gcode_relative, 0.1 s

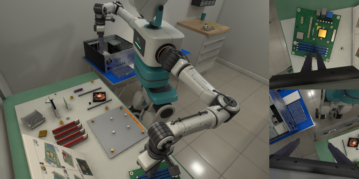R 330 -269 199, 1 0 -100, 16 99 0, 128. L 258 598 57, -5 -2 -100, 94 34 -5, 18. Base. Camera 449 837 703, -27 -73 -63, -96 29 7

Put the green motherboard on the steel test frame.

T2 G91 G1 X-3.0 Y5.3 Z1.5 A0.0 B-0.2 C-1.5 S17.5
